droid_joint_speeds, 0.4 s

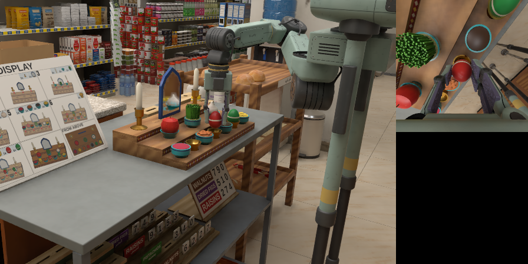R joints 64 110 -71 140 -63 86 139, 501 62 90, -1 1 -100, -86 -50 0, 40. Torso joints 612. Base. Camera -90 1248 475, 46 -83 -31, -87 -50 5

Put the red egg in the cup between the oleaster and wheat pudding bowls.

[-0.01, -0.02, -0.12, 0.05, -0.11, -0.07, 0.03, 0.71, 0.000, 0.000, 0.000, 0.000]
